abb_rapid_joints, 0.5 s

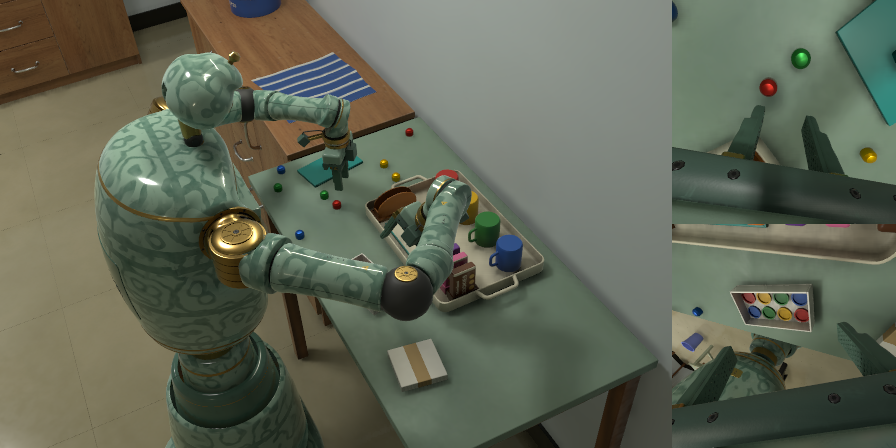R joints 98 52 -95 102 -93 100 1, 429 -198 944, -35 34 -87, 18 -89 -42, 110. L joints 66 40 -62 111 113 -129 67, 456 182 876, 0 0 -100, 67 74 0, 42. Torso joints 285. Base. Camera -92 -1236 2110, 25 69 -67, 90 -42 -10
T_ROB_R: MoveAbsJ [98.2,52.1,-94.9,101.9,-93.3,99.5,0.8], vmax, fine, tool0;
T_ROB_R: g_MoveTo 109.9;
T_ROB_L: MoveAbsJ [65.7,39.7,-62.3,111.1,113.5,-128.7,66.8], vmax, fine, tool0;
T_ROB_L: g_MoveTo 41.7;
Set_torso [284.9];
Set_base [0.0,0.0,0.0];

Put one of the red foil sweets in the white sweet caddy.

T_ROB_R: MoveAbsJ [98.8,59.4,-107.3,93.6,-104.0,112.3,-3.4], vmax, fine, tool0;
T_ROB_R: g_MoveTo 110.0;
T_ROB_L: MoveAbsJ [62.8,39.4,-65.0,113.7,107.9,-124.9,77.4], vmax, fine, tool0;
